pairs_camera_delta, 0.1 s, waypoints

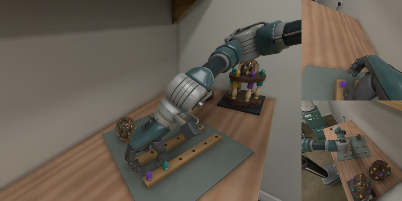R -9 176 400, 8 90 44, -99 11 -3, 39, tips 15 20 124, 24 73 125, 6 73 125, -10 40 66, -21 39 59. Base. Camera 421, -9 -89 -44

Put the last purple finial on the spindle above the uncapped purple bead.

position x=+0 y=+8 z=+5 rotation rx=+0.2 ry=+0.7 rz=+0.2 grip=-5 thumb thumb_x=+0 thumb_y=+4 thumb_z=+0 index index_x=+0 index_y=-4 index_z=+0 middle middle_x=+0 middle_y=-5 middle_z=+0 ring ring_x=+0 ring_y=+0 ring_z=-1 little little_x=-1 little_y=+1 little_z=+0 | base forward=+0 left=+0 turn_left=+0.0
